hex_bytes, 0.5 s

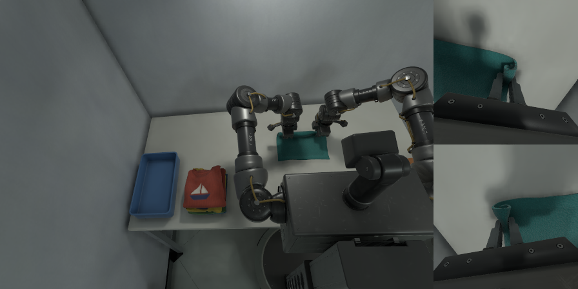R 375 1051 722, -1 98 17, -4 17 -98, 15. L 214 1051 728, 3 99 17, 4 -17 99, 15. Base. Camera 1074, -12 83 55, 99 14 0

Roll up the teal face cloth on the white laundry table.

8008307D1B287A27E2E868007CF7CE4D07AD811E91800800800
